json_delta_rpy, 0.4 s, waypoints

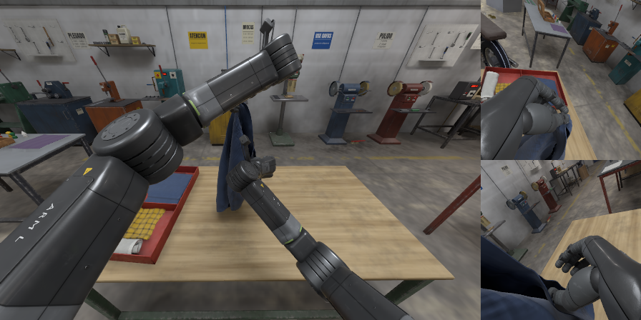R 637 -85 1143, 89 14 -43, 15 -99 0, 34, tips 15 22 124, 21 71 126, 4 71 126, -13 71 122, -28 74 109. L 638 3 1381, 81 -9 -58, -6 -100 7, 0, tips 15 -45 125, 20 -59 126, 2 -49 126, -13 -47 121, -28 -49 109. Base. Camera 84 -1 1496, 84 -1 -54, -1 -100 0

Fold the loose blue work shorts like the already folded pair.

{"right": {"position": {"x": 4.3, "y": -3.2, "z": -1.5}, "rotation": {"roll": 0.1, "pitch": 0.2, "yaw": 9.7}, "thumb": {"thumb_x": 0.3, "thumb_y": 0.6, "thumb_z": 0.7}, "index": {"index_x": 0.0, "index_y": 0.2, "index_z": 0.0}, "middle": {"middle_x": 0.0, "middle_y": -0.5, "middle_z": -0.7}, "ring": {"ring_x": 0.0, "ring_y": -0.1, "ring_z": 0.0}, "little": {"little_x": 0.1, "little_y": 0.4, "little_z": 0.0}}, "left": {"position": {"x": -0.4, "y": -0.4, "z": 0.7}, "rotation": {"roll": 0.0, "pitch": -0.1, "yaw": 0.0}, "thumb": {"thumb_x": 5.8, "thumb_y": -41.6, "thumb_z": -25.3}, "index": {"index_x": -0.2, "index_y": 26.1, "index_z": -11.9}, "middle": {"middle_x": 3.8, "middle_y": 12.3, "middle_z": -6.7}, "little": {"little_x": -0.2, "little_y": -0.6, "little_z": -0.1}}, "base": {"forward": -0.1, "left": 0.1, "turn_left": 0.0}}
